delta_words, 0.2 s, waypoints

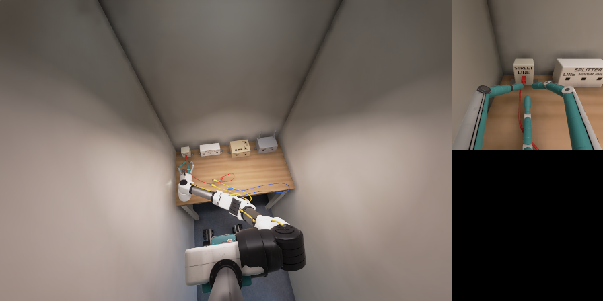R -296 1161 570, -12 38 92, 89 46 -7, 25, tips 0 -18 200, 16 9 200, -18 10 200. Base. Camera 1226, 0 86 51, 100 0 0

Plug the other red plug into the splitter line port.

R right 7 up 17 near 7 tipaway 5 ccw 1 tipright 8 close 1i500500500m501499500
